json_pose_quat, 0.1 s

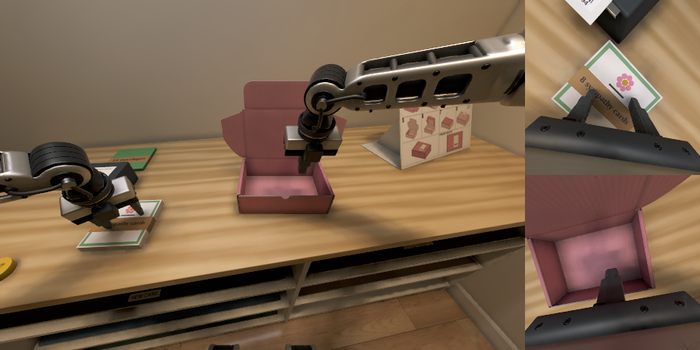R 485 -104 122, 27 0 -96, 0 -100 0, 0. L 396 353 32, 24 17 -96, 58 -81 0, 61. Base. Head 0 40. Camera 124 -1 402, 76 0 -64, 0 -100 0
{"right": {"position": [0.485, -0.104, 0.122], "rotation": [0.001, 0.991, 0.000, 0.134], "gripper": 0.000}, "left": {"position": [0.396, 0.353, 0.032], "rotation": [0.044, -0.942, -0.303, -0.139], "gripper": 0.061}, "base": [0.000, 0.000, 0.000], "head": [0.001, 0.701]}

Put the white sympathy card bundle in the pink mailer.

{"right": {"position": [0.485, -0.063, 0.120], "rotation": [0.001, 0.991, 0.001, 0.133]}, "left": {"position": [0.412, 0.304, 0.027], "rotation": [0.040, -0.944, -0.299, -0.134], "gripper": 0.060}}
